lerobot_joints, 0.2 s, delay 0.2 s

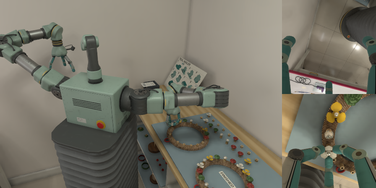R joints 94 70 -111 135 -129 92 1, 333 -316 887, 0 0 -100, -79 -61 0, 19, tips 0 -18 146, 15 8 146, -15 8 146. L joints 16 123 8 121 -87 115 -98, 264 399 1198, 0 0 -100, 0 -100 0, 142, tips 0 82 147, 71 -41 147, -71 -41 147. Torso joints 369. Base. Camera -695 -488 1657, 83 30 -48, 34 -94 -1
{"right_j1.pos": 94.0, "right_j2.pos": 69.6, "right_j3.pos": -110.9, "right_j4.pos": 134.5, "right_j5.pos": -128.6, "right_j6.pos": 92.0, "right_j7.pos": 0.9, "right_grip.pos": 13, "right_thumb_x.pos": 0.0, "right_thumb_y.pos": -18.1, "right_thumb_z.pos": 145.9, "right_index_x.pos": 15.0, "right_index_y.pos": 8.3, "right_index_z.pos": 146.1, "right_middle_x.pos": -15.0, "right_middle_y.pos": 8.3, "right_middle_z.pos": 145.8, "left_j1.pos": 16.4, "left_j2.pos": 123.3, "left_j3.pos": 8.5, "left_j4.pos": 121.4, "left_j5.pos": -86.7, "left_j6.pos": 114.6, "left_j7.pos": -97.5, "left_grip.pos": 100, "left_thumb_x.pos": 0.0, "left_thumb_y.pos": 82.0, "left_thumb_z.pos": 146.6, "left_index_x.pos": 71.1, "left_index_y.pos": -41.0, "left_index_z.pos": 146.5, "left_middle_x.pos": -71.1, "left_middle_y.pos": -41.0, "left_middle_z.pos": 146.5, "t1.pos": 368.9, "forward.pos": 0.0, "left.pos": 0.0, "turn_left.pos": 0.0}

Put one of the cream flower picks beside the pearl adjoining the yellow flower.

{"right_j1.pos": 92.6, "right_j2.pos": 69.5, "right_j3.pos": -111.2, "right_j4.pos": 134.1, "right_j5.pos": -129.6, "right_j6.pos": 90.9, "right_j7.pos": 1.4, "right_grip.pos": 3, "right_thumb_x.pos": 0.0, "right_thumb_y.pos": -13.6, "right_thumb_z.pos": 144.2, "right_index_x.pos": 11.0, "right_index_y.pos": 6.3, "right_index_z.pos": 144.1, "right_middle_x.pos": -11.0, "right_middle_y.pos": 5.3, "right_middle_z.pos": 143.8, "left_j1.pos": 16.3, "left_j2.pos": 123.3, "left_j3.pos": 8.5, "left_j4.pos": 121.4, "left_j5.pos": -86.7, "left_j6.pos": 114.6, "left_j7.pos": -97.5, "left_grip.pos": 100, "left_thumb_x.pos": 0.0, "left_thumb_y.pos": 82.0, "left_thumb_z.pos": 146.6, "left_index_x.pos": 71.1, "left_index_y.pos": -41.0, "left_index_z.pos": 146.5, "left_middle_x.pos": -71.1, "left_middle_y.pos": -41.0, "left_middle_z.pos": 146.5, "t1.pos": 368.9, "forward.pos": -0.1, "left.pos": -0.1, "turn_left.pos": 0.0}
